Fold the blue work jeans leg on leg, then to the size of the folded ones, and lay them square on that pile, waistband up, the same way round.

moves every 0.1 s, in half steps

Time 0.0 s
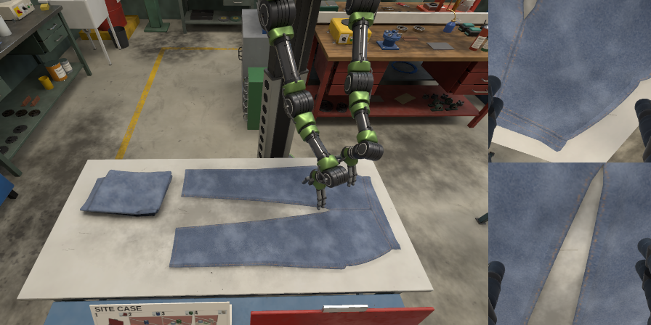C550 R586749409500600500538500408126t500425646i512574647m488574647e562662468 L625738434500600500462500592126t500575645i512426647m488426647e636657501

R500496504 L500498504
R497492497498504499500 L502494501498498499500
R494486487494508498500 L505488493496494500500
R489480474490514498500 L506482485494490500500
R484474468488518498500 L508478479491488501500
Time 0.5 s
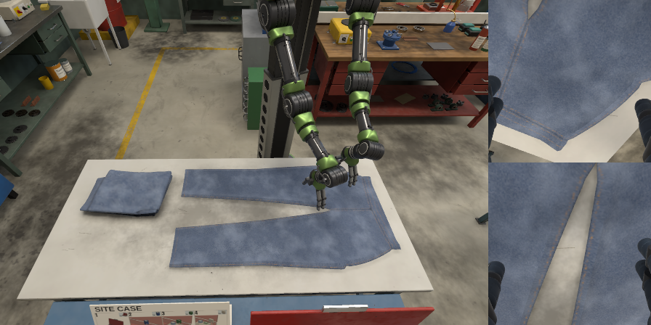C550 R586747407501600498535498406126t500425646i512574647m488574647e562662468 L625737433500600499460501592126t500575645i512426647m488426647e636657501

R481470460486522497500 L509474476489486500500
R476466456486526497500 L511472472489484500500
R473462453484528496500 L512468470489482500500
R470456450482532495500 L512464468487480499500
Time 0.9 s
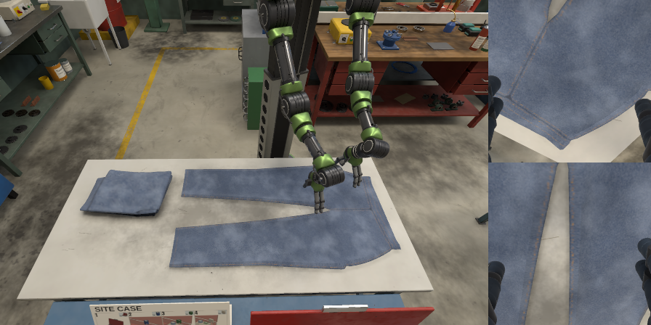C550 R582742400501600490522490403126t500425646i512574647m488574647e558663468 L627733428501600493452506588126t500575645i512426647m488426647e637657501

R467452447482534495500 L515460467487478501500
R461448446481536495500 L517458466487478501500
R455442444481536495500 L518454464486476503500
R451438444481538493500 L518450464484476502500
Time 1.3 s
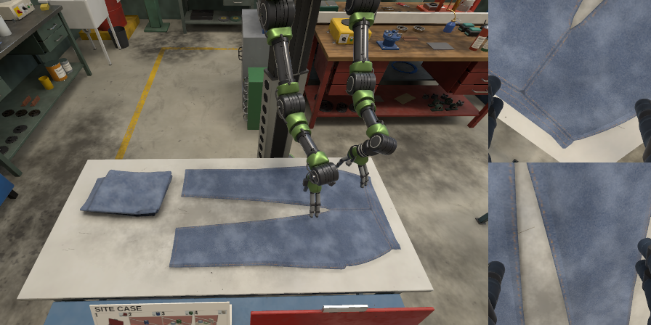C550 R577736391502598481505481402126t500425646i512574647m488574647e554664468 L629727422501599487443511582126t500575645i512426647m488426647e639658501

R446432445479540492500 L520448465483474504500
R442430445479542492500 L522444466483472504500
R438426450479544492500 L523442464485472505500
R434422453480546490500 L522438466485472505500
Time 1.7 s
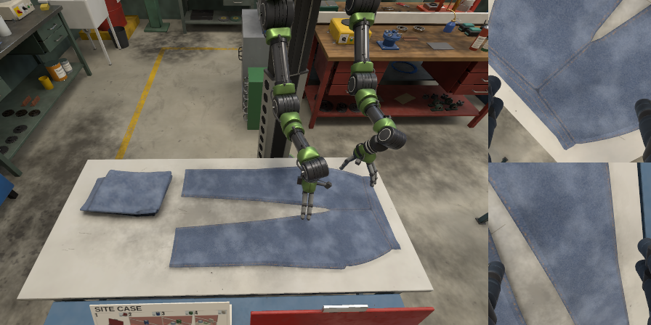C550 R567724381500595469480470407126t500425646i512574647m488574647e549665467 L632718415502598478430517570126t500575645i512426647m488426647e641659502

R430418458480546490500 L524436466484470507500
R427416461479546488500 L525432469484470507500
R423412466479546488500 L526430471484470509500
R421410472481546488500 L525428473484470509500
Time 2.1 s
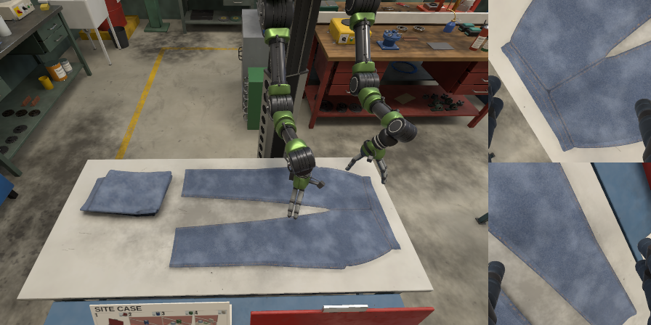C550 R556711373497591459455462419126t500425646i512574647m488574647e542666468 L636708409503595470419520556126t500575645i512426647m488426647e643659502

R421408478482546486500 L524426477483470511500
R420408484482544486500 L525426480485470511500
R420408491482544486500 L524426482484472513500
R420410497482542485500 L524424483486474514500
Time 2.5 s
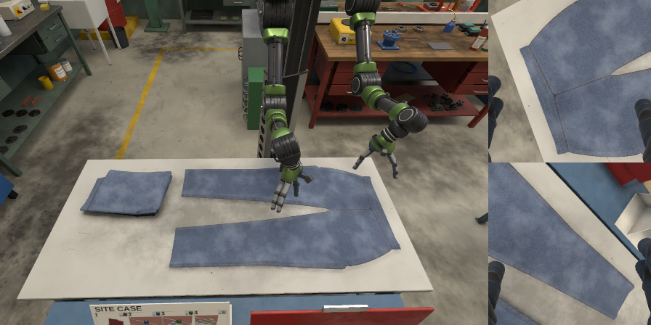C550 R543697370492587452434459437126t500425646i512574647m488574647e536667468 L639696405503593463410518540126t500575645i512426647m488426647e646659503

R421410504482542485500 L524424488486474514500
R423412511482540485500 L523424490486474514500
R425414516484538485500 L522426493486476514500
R430416520485536483500 L521428495488476515500
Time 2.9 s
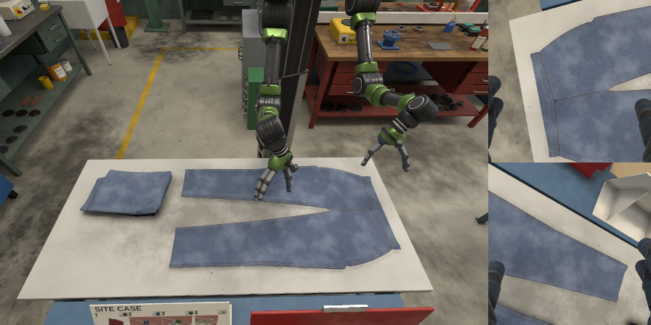C550 R531684370488584447420460455126t500425646i512574647m488574647e531668470 L643686402501590457405514527126t500575645i512426647m488426647e648660504

R433418523485534483500 L520430497488478515500
R439422526487532484500 L517432500490478515500
R442426529486530486500 L516434504491480513500
R447430533488530487500 L515436506491482513500
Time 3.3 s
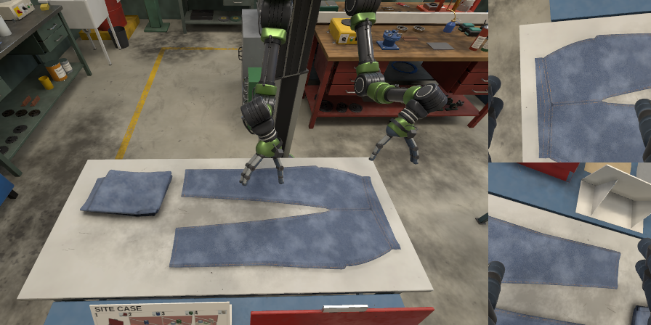C550 R519670373485580442409466477126t500425646i512574647m488574647e526668472 L646673401500587451401507513126t500575645i512426647m488426647e651660504

R450434534488526487500 L515440506491484513500
R457438535488524487500 L514442508491486513500
R460444536490522487500 L512446509491486513500
R465448536490520487500 L512450509491488512500
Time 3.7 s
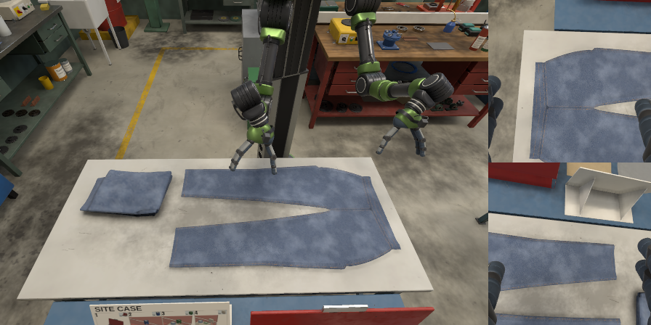C550 R511660378483578439404472492126t500425646i512574647m488574647e522669474 L648664402498585447400500504126t500575645i512426647m488426647e652660505

R468454533492518488500 L509454510493488512500
R473458532491516490500 L509458510494490510500
R476462529493514491500 L506462511495492509500
R480466529494512493500 L506468511495494509500
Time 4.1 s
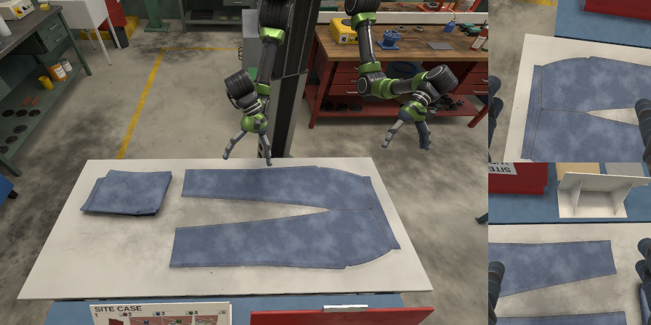C550 R507654382482576438403478501126t500425646i512574647m488574647e519669475 L649658403496583444400495499126t500575645i512426647m488426647e654660505

R485474522496510494500 L505476508
L504484506
L502492505499498502500
R500496504
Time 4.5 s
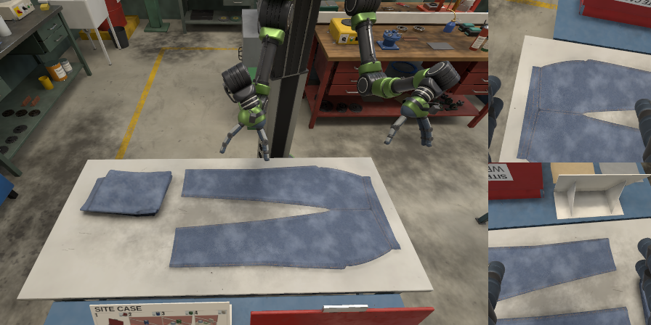C550 R505650385481575437402481507126t500425646i512574647m488574647e517670476 L649654403495581442400492497126t500575645i512426647m488426647e654660505

hold
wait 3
R502496505 L502498505
R502494507 L502496507
hold
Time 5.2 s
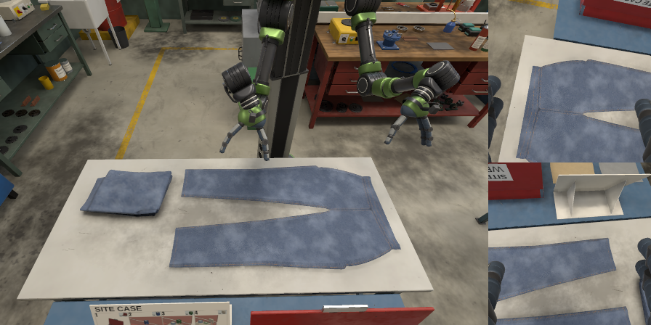C550 R505650386481575437402481507126t500425646i512574647m488574647e517670476 L649654404495582442400491496126t500575645i512426647m488426647e654660506

L502498505
hold
hold
B501498498
B506492492
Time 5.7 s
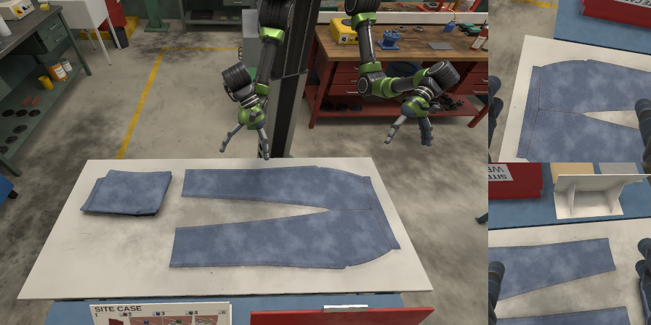C550 R504650386481575437402481507126t500425646i512574647m488574647e517670476 L649654404495581442400491496126t500575645i512426647m488426647e654660505

B513483482
B521472472
B528462462
B534453455
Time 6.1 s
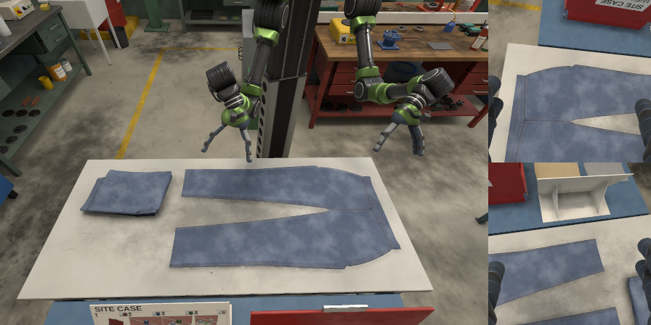C550 R486649382476575438403480514126t500425646i512574647m488574647e504669469 L632654389490581442400491503126t500575645i512426647m488426647e643660489

B537448449
B538446446
B538446446
L503492514 B536448448
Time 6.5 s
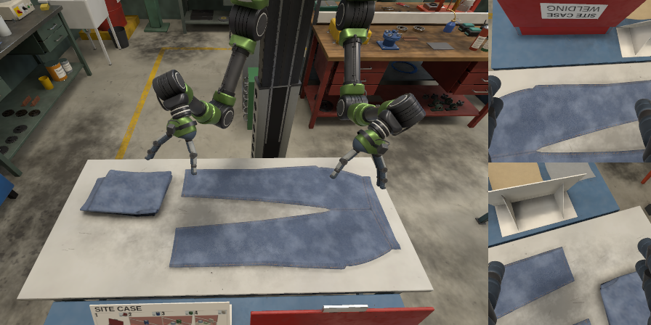C550 R441651374467575443406481529126t500425646i512574647m488574647e474670460 L587654359482582445402491518126t500575645i512426647m488426647e615660458

B533452453
B528460459
B523468468
B516478477
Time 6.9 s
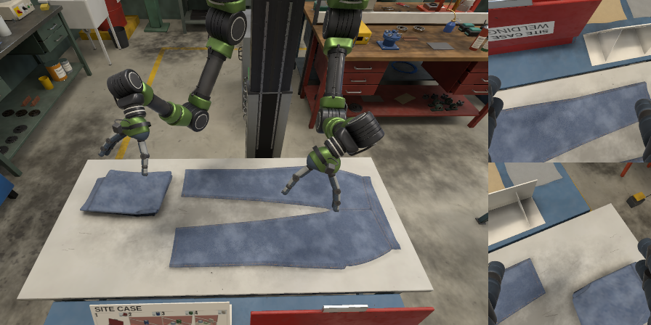C550 R407650375461575447410481540126t500425646i512574647m488574647e450670456 L549654343476582447405492530126t500575645i512426647m488426647e590661438

B509489488
hold
hold
hold
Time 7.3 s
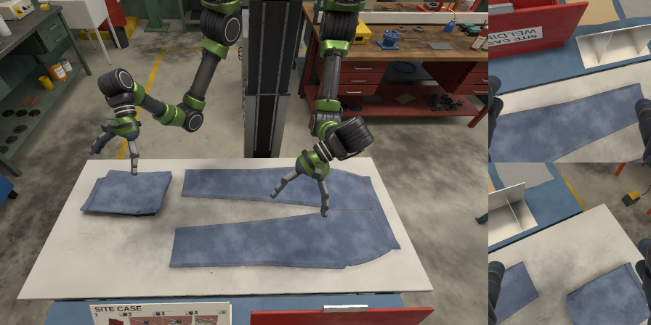C550 R402650376460575448411481542126t500425646i512574647m488574647e447670456 L543654341475582448406491532126t500575645i512426647m488426647e585661434

hold
hold
hold
hold
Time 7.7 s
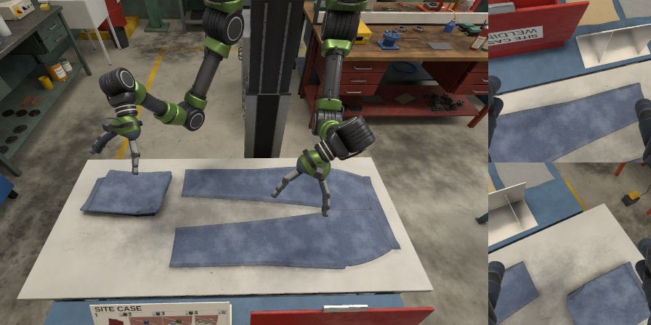C550 R402650376459575448411481542126t500425646i512574647m488574647e446669456 L544654341475582448406491532126t500575645i512426647m488426647e585660434

hold
hold
hold
hold
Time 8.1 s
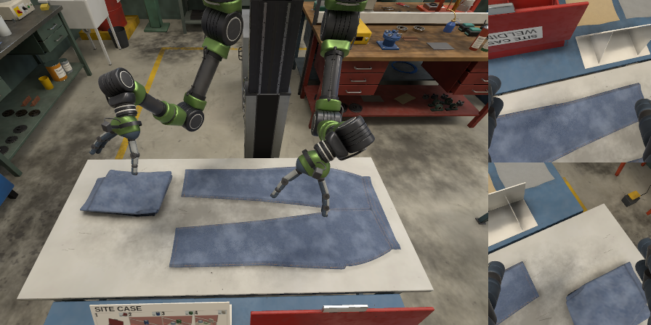C550 R402650376459575448411481542126t500425646i512574647m488574647e446670456 L544654341475581448406491532126t500575645i512426647m488426647e585660434

hold
hold
R501500503 L501500503
R503504503e501506498 L503504503e501504498
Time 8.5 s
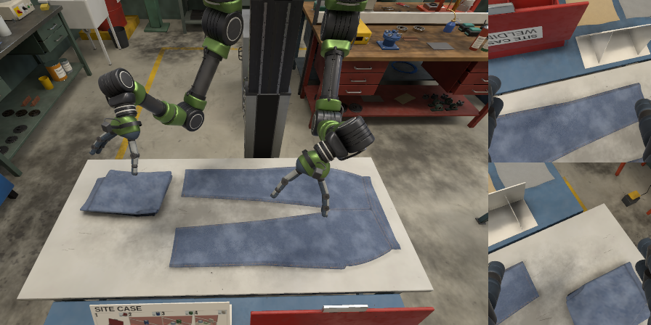C550 R402650376459575448411481542126t500425646i512574647m488574647e446670456 L543654341475582448406491532126t500575645i512426647m488426647e585660434

R505512504e501516498 L505514504e501514498
R505524504e501528498 L505526504e501526498
R503538503e501540498 L503540503e499538497
R502550501e503550499 L501552503e500548500
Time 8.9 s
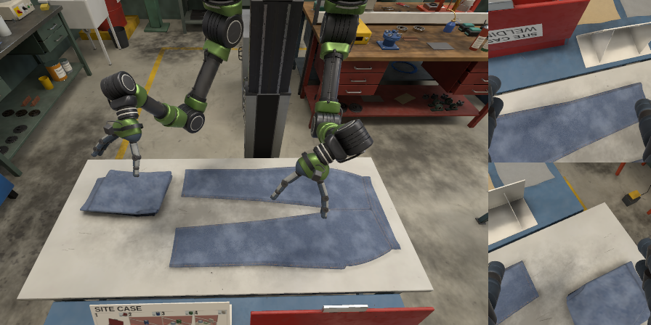C550 R402653376459575448411481542126t500425646i512574647m488574647e446673456 L544658341475581448406491532126t500575645i512426647m488426647e585664434

R502562501e504558501 L501562503e499556502
R501566503e506560502 L501566503e501558503
R503562503e504560501 L503562503e502558501
R503556503e503558499 L503558503e501556498
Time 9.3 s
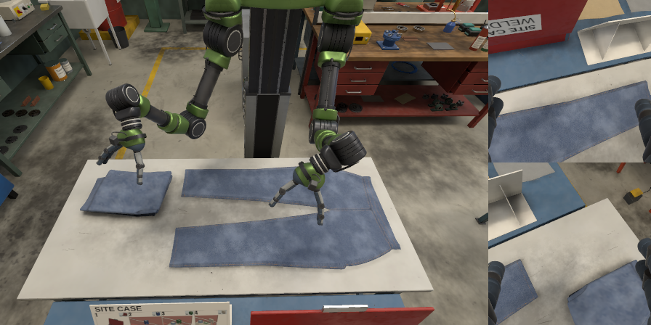C550 R402664376459575448411481542126t500425646i512574647m488574647e447683456 L544668341475582448406491532126t500575645i512426647m488426647e585673435

R503554503e501556498 L505554504e501554498
R503550503e499554497 L503552503e500552496
R503552503e501554498 L503552503e499552497
R503552503e499554497 L501552503e499552497
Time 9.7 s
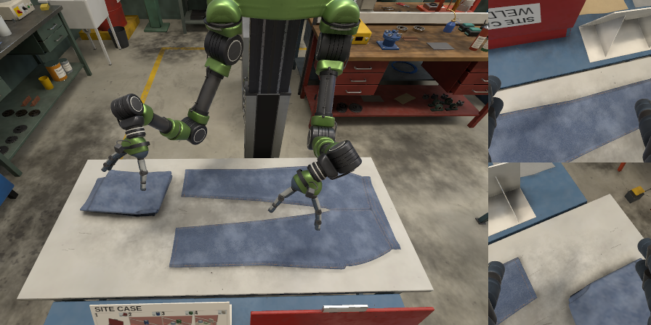C550 R402673376459575448411481542126t500425646i512574647m488574647e447692456 L544677341475581448406491532126t500575645i512426647m488426647e585682435

R503554503e501556498 L501554503e499554497
R503556503e501556498 L503556503e501556498
R503554503e499556497 L504554501e501554498
R501554503e501556498 L504556501e501554498
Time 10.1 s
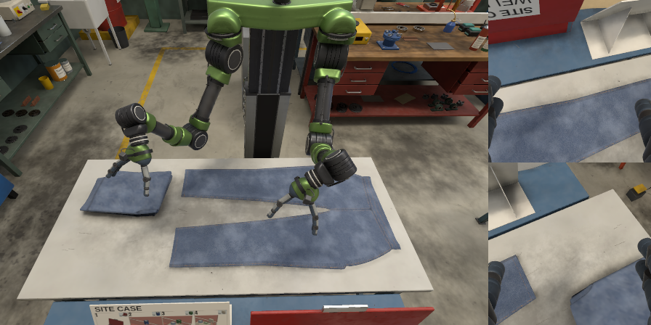C550 R402681376459575448411481542126t500425646i512574647m488574647e447701456 L544685341475581448406491532126t500575645i512426647m488426647e585692435

R501552503e499554497 L504552501e499552497
R501552503e499554497 L501554503e499554497
R504552501e499554497 L501554503e499554497
R504552501e500554496 L501554503e499554497
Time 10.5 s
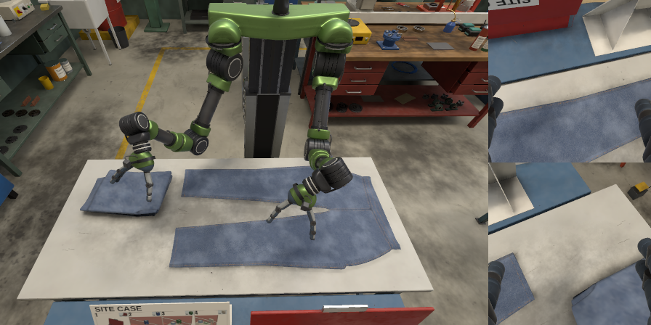C550 R402691376459575448411481542126t500425646i512574647m488574647e447710456 L544695341475581448406491532126t500575645i512426647m488426647e585700435

R504554501e501556498 L503554503e501554498
R503554503e501556498 L503554503e501554498
R501554503e501556498 L503554503e501554498
R501554503e501556498 L503554503e501554498
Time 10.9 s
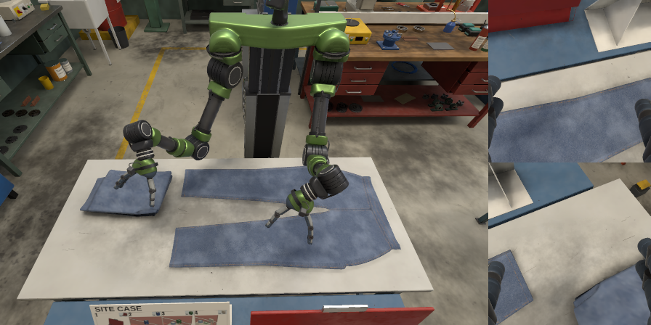C550 R402699376459575448411481542126t500425646i512574647m488574647e447719456 L544703341475581448406491532126t500575645i512426647m488426647e585709435

R501552503e499554497 L501554503e499554497
R503546503e498552495 L501548503e500552496
R503538503e495546492 L501538503e498546493
R503524503e497534492 L503526503e498532493
